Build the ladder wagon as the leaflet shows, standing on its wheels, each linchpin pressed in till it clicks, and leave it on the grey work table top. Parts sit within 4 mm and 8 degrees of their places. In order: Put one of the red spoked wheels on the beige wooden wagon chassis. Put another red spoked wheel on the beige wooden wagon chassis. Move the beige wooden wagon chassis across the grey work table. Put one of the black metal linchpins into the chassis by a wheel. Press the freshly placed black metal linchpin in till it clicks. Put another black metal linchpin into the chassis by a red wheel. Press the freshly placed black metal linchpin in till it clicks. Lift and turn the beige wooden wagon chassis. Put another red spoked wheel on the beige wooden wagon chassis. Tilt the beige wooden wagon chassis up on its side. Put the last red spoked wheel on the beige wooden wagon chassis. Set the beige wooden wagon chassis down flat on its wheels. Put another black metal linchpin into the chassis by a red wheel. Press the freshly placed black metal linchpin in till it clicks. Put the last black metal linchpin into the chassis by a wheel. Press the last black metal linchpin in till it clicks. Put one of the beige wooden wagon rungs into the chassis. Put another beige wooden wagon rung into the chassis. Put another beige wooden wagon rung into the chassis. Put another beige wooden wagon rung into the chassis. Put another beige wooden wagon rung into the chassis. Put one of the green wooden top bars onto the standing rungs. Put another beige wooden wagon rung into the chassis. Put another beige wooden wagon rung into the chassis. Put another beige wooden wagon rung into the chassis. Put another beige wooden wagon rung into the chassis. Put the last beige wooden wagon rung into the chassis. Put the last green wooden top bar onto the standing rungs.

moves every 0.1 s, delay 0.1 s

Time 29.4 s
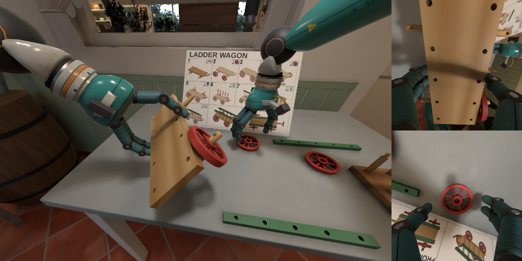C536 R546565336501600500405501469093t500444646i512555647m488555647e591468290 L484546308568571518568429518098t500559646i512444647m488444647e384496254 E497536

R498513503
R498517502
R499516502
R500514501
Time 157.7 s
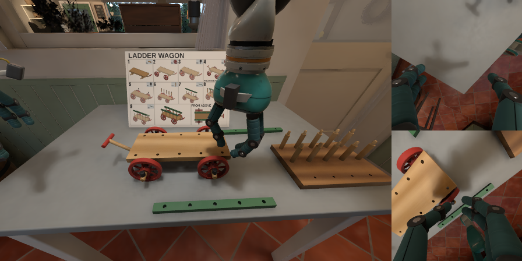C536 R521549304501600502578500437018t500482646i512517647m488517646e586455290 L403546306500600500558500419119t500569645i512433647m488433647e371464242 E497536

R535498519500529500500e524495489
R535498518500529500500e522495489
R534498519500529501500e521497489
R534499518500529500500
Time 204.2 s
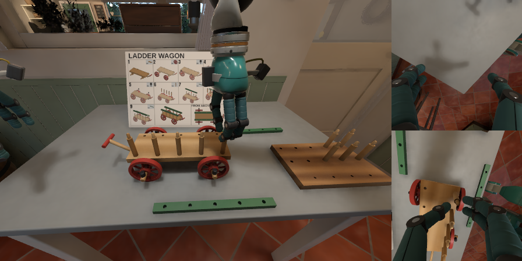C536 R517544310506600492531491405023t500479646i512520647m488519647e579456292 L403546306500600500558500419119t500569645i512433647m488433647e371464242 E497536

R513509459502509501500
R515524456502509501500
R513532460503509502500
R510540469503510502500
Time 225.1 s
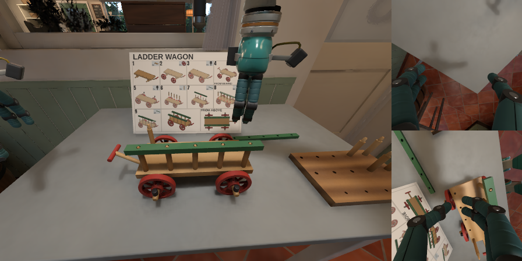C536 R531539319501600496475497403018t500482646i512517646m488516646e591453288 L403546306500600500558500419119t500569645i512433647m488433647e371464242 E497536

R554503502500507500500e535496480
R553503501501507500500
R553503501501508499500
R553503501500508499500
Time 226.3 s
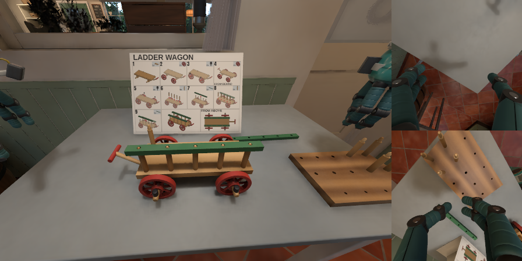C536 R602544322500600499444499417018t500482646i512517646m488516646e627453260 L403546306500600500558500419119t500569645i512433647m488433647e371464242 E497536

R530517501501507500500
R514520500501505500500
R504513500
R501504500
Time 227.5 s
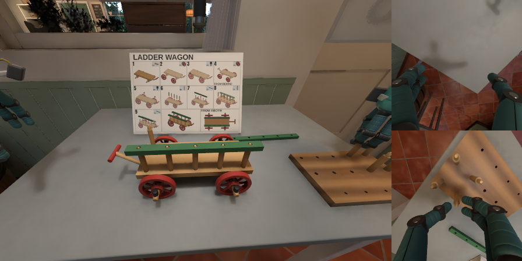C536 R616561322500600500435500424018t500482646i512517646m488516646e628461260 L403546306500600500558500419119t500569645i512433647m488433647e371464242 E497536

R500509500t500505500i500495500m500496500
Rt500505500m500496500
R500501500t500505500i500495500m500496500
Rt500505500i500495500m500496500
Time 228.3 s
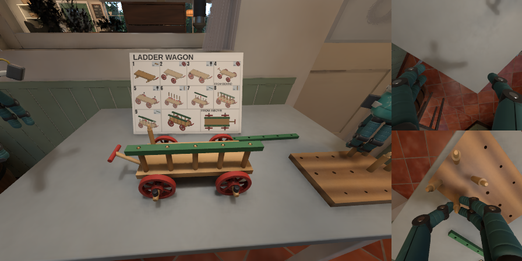C536 R616565322500600500435500424005t500488646i512512647m488508646e627463261 L403546306500600500558500419119t500569645i512433647m488433647e371464242 E497536

Rt500504498i500496499m500499499
Rt500508497i500493498m500497498
R500498500t500510496i500491497m500496497
R500489500
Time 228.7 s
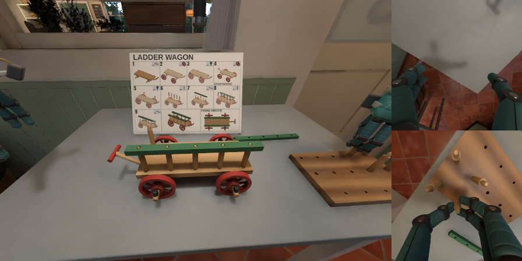C536 R616565322500600500435500424001t500490645i512512647m488505645e627463261 L403546306500600500558500419119t500569645i512433647m488433647e371464242 E497536

R497478500500498499500i500490496
R488469500499494499500e501481496
R475467500499490500500m500499500e498481499
R462477499499489500500
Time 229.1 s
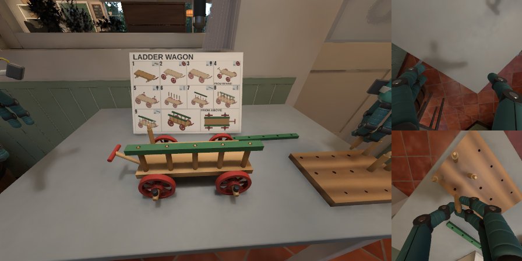C536 R612554322501600499440500420000t500491645i512512647m488503644e628458260 L403546306500600500558500419119t500569645i512433647m488433647e371464242 E497536

R453487500499489500500
R449497499498489500500
R449496500499489500500
R448495499499490500500
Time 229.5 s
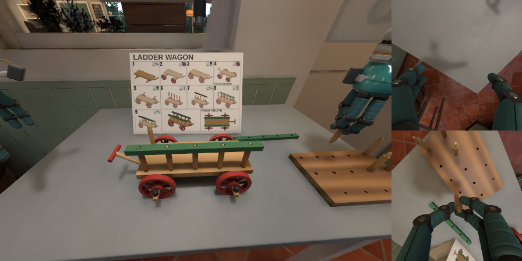C536 R591549322501600498455499411000t500491645i512512647m488502644e624455264 L403546306500600500558500419119t500569645i512433647m488433647e371464242 E497536

R448496499499490500500e479497522
R448496499499490500500
R449496499499490500500
R449496499499490500500
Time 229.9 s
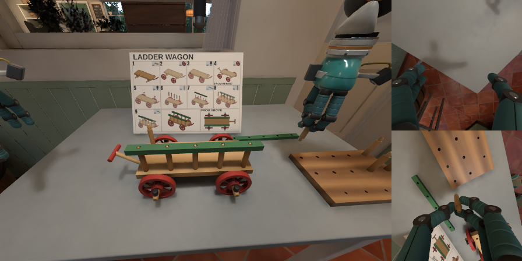C536 R569547321502600497469498405000t500491645i512512647m488502644e616454273 L403546306500600500558500419119t500569645i512433647m488433647e371464242 E497536

R449496499499490500500
R449495499499490500500
R449495499499489500500e465499521
R449496499499489500500
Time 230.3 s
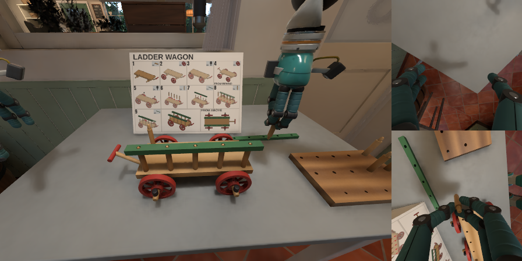C536 R546544320503600496485497401000t500491645i512512647m488502644e603455282 L403546306500600500558500419119t500569645i512433647m488433647e371464242 E497536

R449496499499490500500
R449495499500490500500
R449496499500490500500
R449496499499490500500
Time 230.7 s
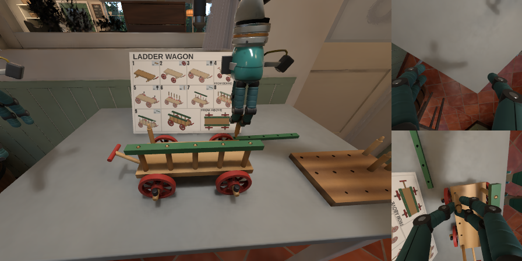C536 R523542319505600496501496400000t500491645i512512647m488502644e586455290 L403545306500600500558500419119t500569645i512433647m488433647e371463242 E497536

R448496499499490500500
R448496499500490500500
R450496499500489500500t500506498i500489496
R452500499499489500500
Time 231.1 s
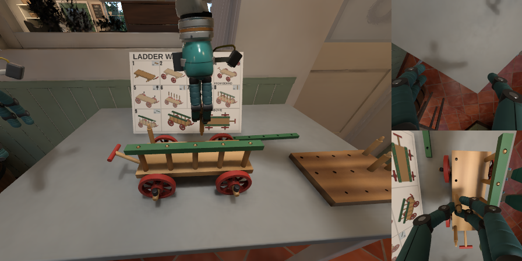C536 R501541319506600496517495402000t500491645i512512647m488502644e566458294 L403545306500600500558500419119t500569645i512433647m488433647e371464242 E497536

R457506499499490500500
R471514500500491500500
R487519500500493500500
R497513500
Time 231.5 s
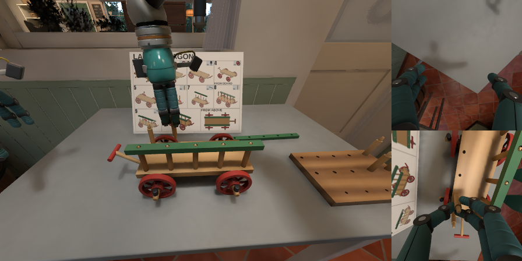C536 R485545318507600495531493405000t500491645i512512647m488502644e548463293 L403545306500600500558500419119t500569645i512433647m488433647e371464242 E497536

R500504500500499501500
hold
hold
hold
R500501499500500501500
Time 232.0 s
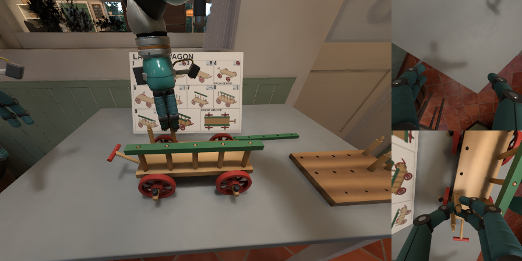C536 R485547318507600495533493406000t500491645i512512647m488502644e547466293 L403545306500600500558500419119t500569645i512433647m488433647e371464242 E497536

R500503498500500503500
R500504498
R500504499
R500505499
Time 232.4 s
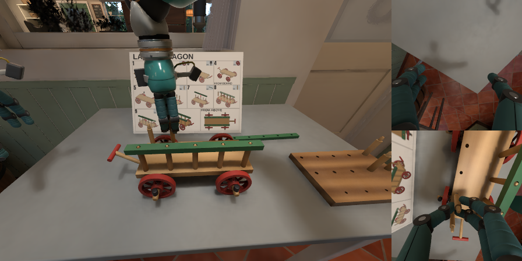C536 R484548318504600495533494406000t500491645i512512647m488502644e549466294 L403545306500600500558500419119t500569645i512433647m488433647e371464242 E497536

R500505500
R500505500
R500505500
R500505500
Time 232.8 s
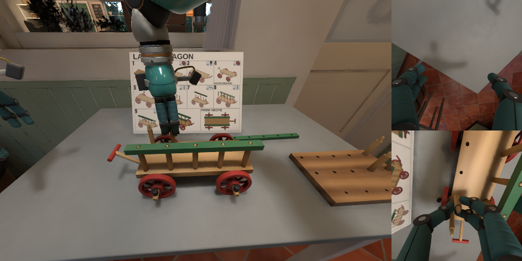C536 R484550317504600495533494406000t500491645i512512647m488502644e548468293 L403545306500600500558500419119t500569645i512433647m488433647e371464242 E497536

R500504501t500507497i500488495m500499500
hold
hold
hold
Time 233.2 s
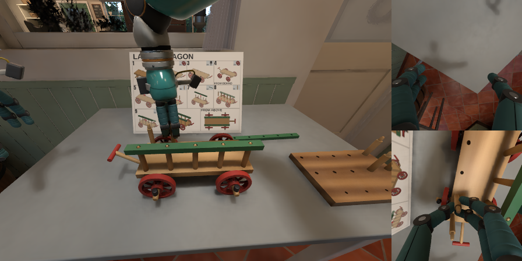C536 R484551318504600495533494406000t500491645i512512647m488502644e548468293 L403545306500600500558500419119t500569645i512433647m488433647e371464242 E497536

Rt500503499i500494498
R500499499t500499500i500499500m500501500
Rt500498500i500502500m500502500
Rt500498500i500503500m500503500
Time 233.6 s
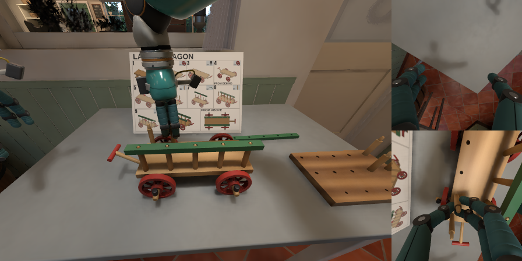C536 R484551317504600495533494406001t500489646i512513647m488502644e548468293 L403545306500600500558500419119t500569645i512433647m488433647e371464242 E497536

R500500501t500497499i500504499m500504500
Rt500494500i500506500m500510501
Ri500503500m500510502
Ri500501500m500509502
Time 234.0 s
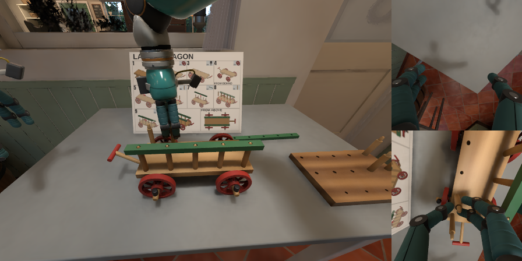C536 R484551317504600495533494406011t500485645i512518647m488509645e548468293 L403545306500600500558500419119t500569645i512433647m488433647e371464242 E497536

R500498500t500498500i500499500
R500488500m500503501
R501477500
R504469500500502500500e508477500
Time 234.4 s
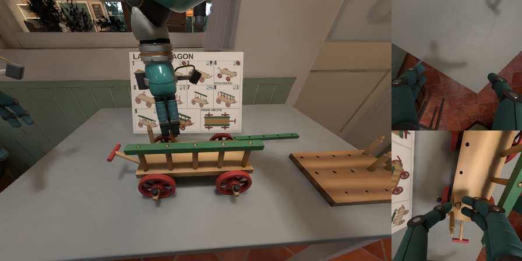C536 R484548317504600495533494406017t500482645i512518647m488516646e548467293 L403545306500600500558500419119t500569645i512433647m488433647e371464242 E497536

R511468498500504500500m500501500
R529479498501507500500
R545493496500508500500
R553501496500508500500
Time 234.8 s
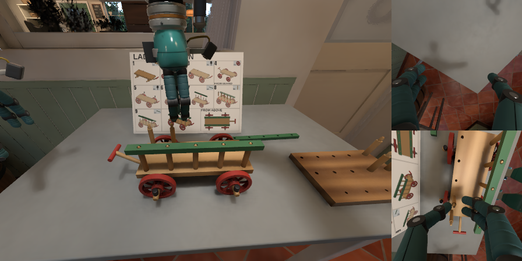C536 R494537317503600496525495403018t500482645i512517647m488517647e557457294 L403546306500600500558500419119t500569645i512433647m488433647e371464242 E497536

R553503496500509500500
R553504496500509500500
R553504496500508500500
R553504496501508500500
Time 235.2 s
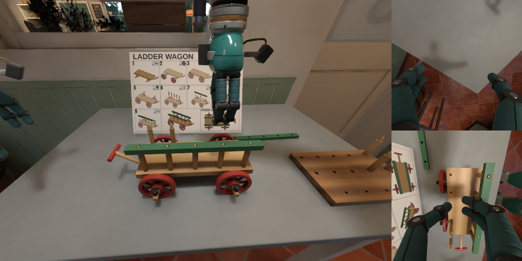C536 R517538315502600496513496401018t500482645i512517647m488517647e579454292 L403545306500600500558500419119t500569645i512433647m488433647e371464242 E497536

R554504495500508500500e543493482
R553504496500508500500
R553503496501508500500
R553504495500508500500
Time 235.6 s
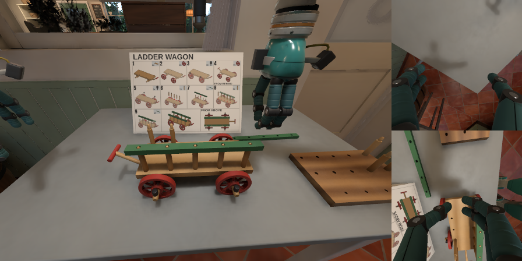C536 R544540313501600497499497400018t500482645i512517647m488517647e604452281 L403546306500600500558500419119t500569645i512433647m488433647e371464242 E497536

R553503496500508500500
R553504496501508499500
R553504496501508499500
R553503496500508500500e527497471
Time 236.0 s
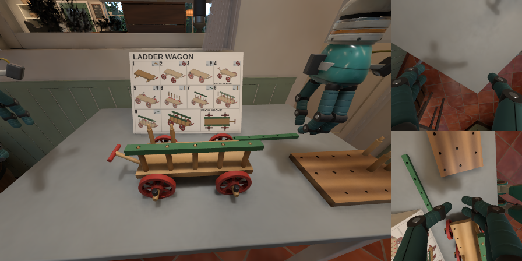C536 R564542312501600498488498401018t500482645i512517647m488517647e616451272 L403546306500600500558500419119t500569645i512433647m488433647e371464242 E497536

R553504496500508500500e524496471
R553504496501508500500e521499472
R553503496501508500500e519499472
R554503496501509500500
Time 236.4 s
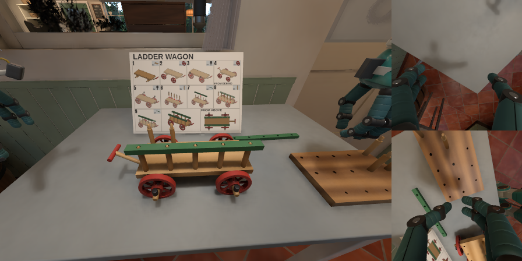C536 R588543310500600499475499403018t500482645i512517647m488517647e627450259 L403546306500600500558500419119t500569645i512433647m488433647e371464242 E497536

R553504496501509500500
R551507496501508499500
R545512497500508499500
R530518498500507500500
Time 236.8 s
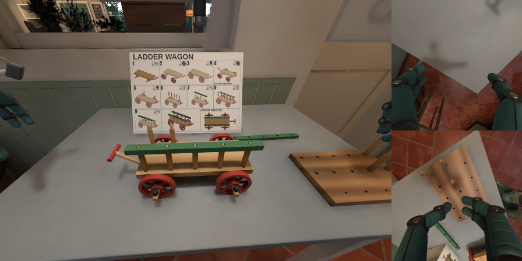C536 R611546309500600500463500407018t500482645i512517647m488517647e634451248 L403545306500600500558500419119t500569645i512433647m488433647e371464242 E497536

R514520499501505500500
R504514499
hold
hold
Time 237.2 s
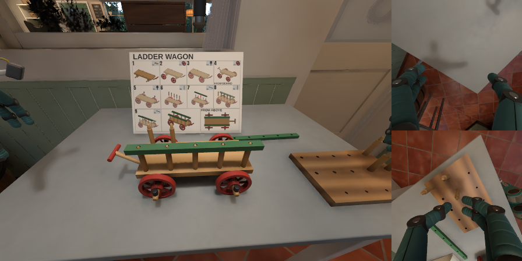C536 R617553308500600500457500410018t500482645i512517647m488517647e635453247 L403546306500600500558500419119t500569645i512433647m488433647e371464242 E497536

hold
R499507500499501500500
R499515500
R500519500
